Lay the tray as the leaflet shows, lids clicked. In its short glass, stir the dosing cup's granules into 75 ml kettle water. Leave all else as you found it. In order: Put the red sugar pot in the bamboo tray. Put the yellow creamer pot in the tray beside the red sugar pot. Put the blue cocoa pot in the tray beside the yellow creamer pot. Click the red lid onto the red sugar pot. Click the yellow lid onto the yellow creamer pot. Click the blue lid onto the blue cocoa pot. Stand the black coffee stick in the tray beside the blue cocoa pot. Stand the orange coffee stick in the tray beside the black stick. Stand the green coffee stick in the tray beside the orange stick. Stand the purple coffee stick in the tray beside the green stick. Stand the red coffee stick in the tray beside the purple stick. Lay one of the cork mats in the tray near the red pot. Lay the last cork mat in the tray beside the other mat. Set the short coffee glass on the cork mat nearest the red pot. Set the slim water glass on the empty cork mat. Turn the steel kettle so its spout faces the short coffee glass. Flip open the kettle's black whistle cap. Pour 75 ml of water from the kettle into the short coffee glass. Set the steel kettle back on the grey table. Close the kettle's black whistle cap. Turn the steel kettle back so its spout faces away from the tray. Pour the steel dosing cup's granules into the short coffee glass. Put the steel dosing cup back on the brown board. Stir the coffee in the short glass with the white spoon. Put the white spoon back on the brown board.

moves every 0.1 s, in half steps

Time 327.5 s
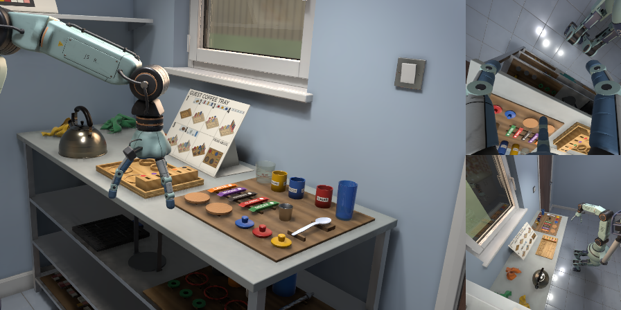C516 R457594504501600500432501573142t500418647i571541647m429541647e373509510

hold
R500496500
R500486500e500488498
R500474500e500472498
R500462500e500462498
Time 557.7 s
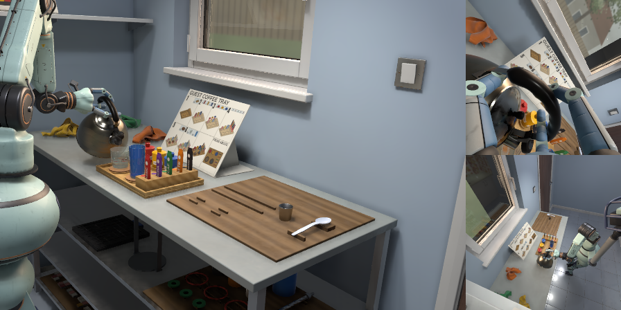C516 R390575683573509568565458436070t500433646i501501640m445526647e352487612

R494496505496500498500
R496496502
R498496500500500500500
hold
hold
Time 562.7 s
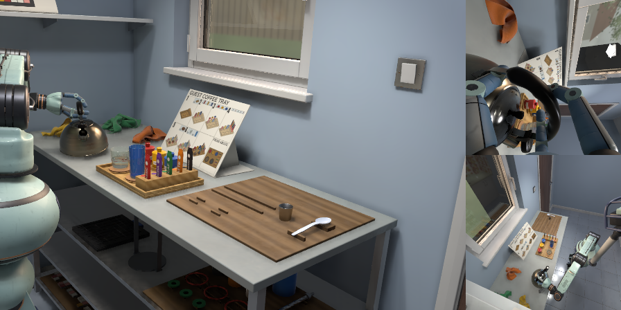C516 R352589728594511532528422444070t500433646i501501640m445525647e322541637

R494522523483500496500
R494520521484498498500
R496518517486498497500
R495514513490498497500m498511499
R495512509494500499500
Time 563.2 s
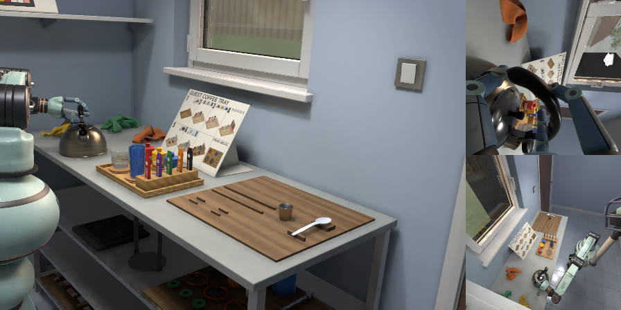C516 R351595733595512530526415455070t500433646i502501641m447527648e322557639

R497508506496500498500
hold
R498500500
R498500500500500498500
hold
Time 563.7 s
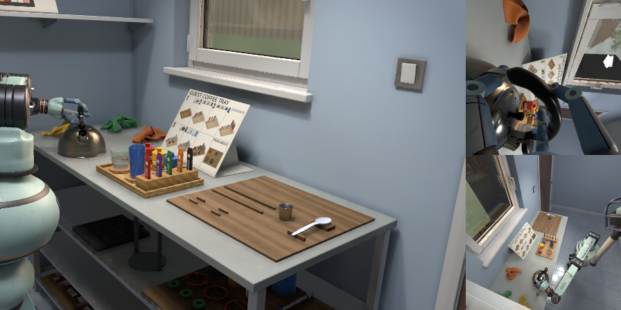C516 R351596734594513530525413457070t500434646i502501641m447527648e321561638

R498500498
Rt500518501i509505504m509498499
Rt500530499i507504500m516496499
Rt500525500i507504500
R500504498t500514499i508504499m510497500
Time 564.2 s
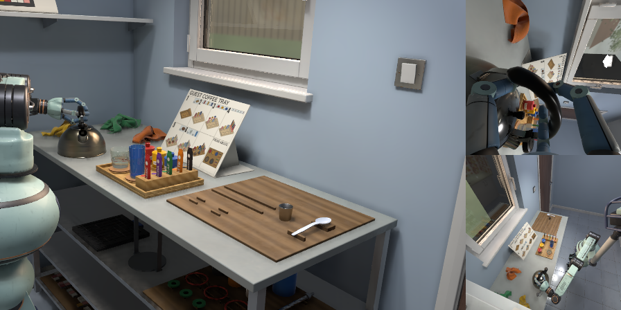C516 R350596734595512530525413457048t500461646i509505642m460523647e321561638

Ri510506502m508498500
Ri512507503m507498499
Ri513508504
Ri513508503
Ri513507502
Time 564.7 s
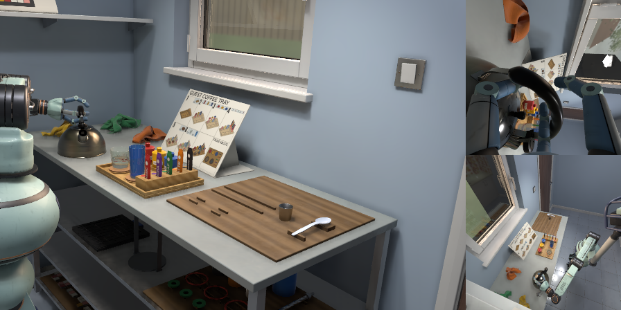C516 R350596734595512530525413457055t500464646i526516646m467521646e321562638

Ri512507501m501500500
Ri510506500
hold
hold
hold
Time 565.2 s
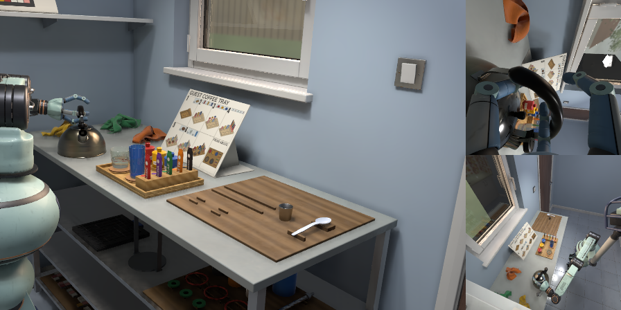C516 R350596734595512530525413457064t500464646i538522646m468521646e321562638

hold
R500500502
hold
R500500502502500500500
hold
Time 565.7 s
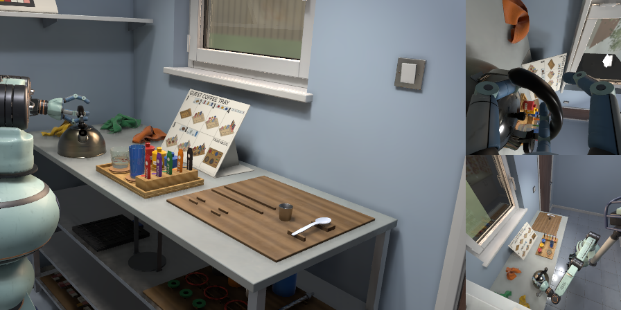C516 R350596734595512530525414456064t500464646i538522646m468521646e321563638

hold
R494502497
R483502494
R469498491
R456496486
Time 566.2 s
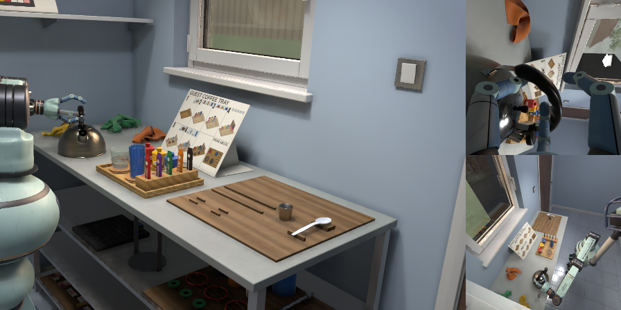C516 R347597733595512530525414456064t500464646i538522646m468521646e319564638

R444494483
R444492481
R463494488
R487498495i501500501
hold
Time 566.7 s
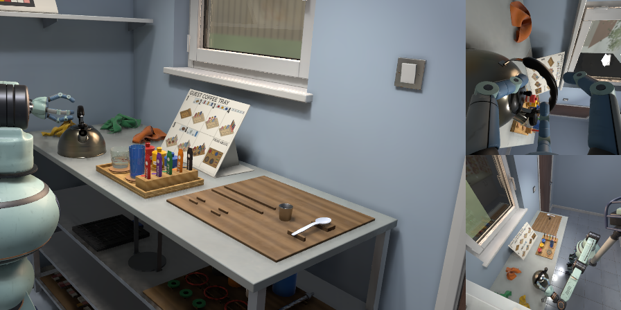C516 R336595730595512530525414456064t500464646i539523646m468521646e314568635

hold
R494492497491492495500t500495501i496498500m497499501
R489484493485482491500
R489478489483480492500
R491482487481480492500t500499500m499500500
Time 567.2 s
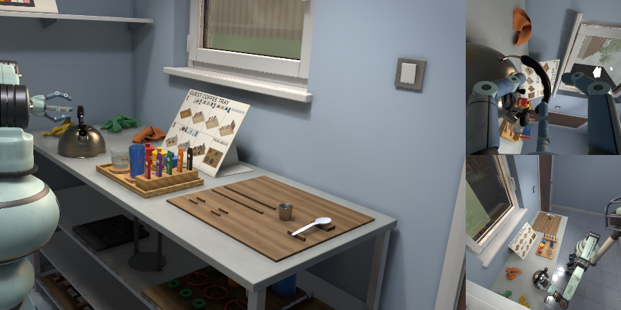C516 R334592729591510540524408468066t500459647i536521647m465520647e314550635

R489478489485472495500
R487470485490460505500
R486466479493452513500
R490466477497450526500
R494470478498452540500
